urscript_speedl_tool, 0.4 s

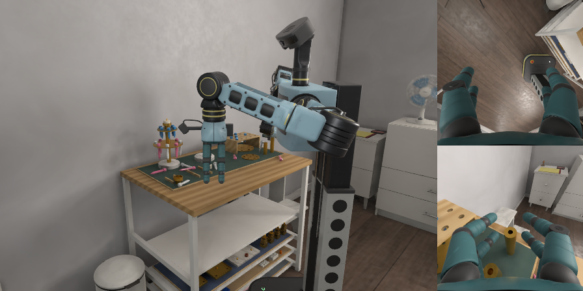R 340 475 1892, 31 37 88, 94 0 -33, 40, tips 19 -28 131, 19 28 131, -19 28 131, -19 -28 131. L -12 290 773, 0 100 0, 1 0 100, 112, tips 19 66 131, 19 -66 131, -19 -66 131, -19 66 131. Base. Camera 606, 0 28 96, 100 0 0

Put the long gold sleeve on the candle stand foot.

speedl(in_tool([-0.007, 0.001, 0.012, 0.00, 0.00, 0.00]), a=5) # right
rq_move(164) # right
set_thumb([0.000, 0.000, 0.000]) # right
set_index([0.000, 0.000, 0.000]) # right
set_middle([0.000, 0.000, 0.000]) # right
set_ring([0.000, 0.000, 0.000]) # right
speedl(in_tool([0.000, 0.000, 0.000, 0.00, 0.00, 0.00]), a=5) # left
rq_move(0) # left
set_thumb([0.000, 0.000, 0.000]) # left
set_index([0.000, 0.000, 0.000]) # left
set_middle([0.000, 0.000, 0.000]) # left
set_ring([0.000, 0.000, 0.000]) # left
set_base([0.000, 0.000, 0.000])
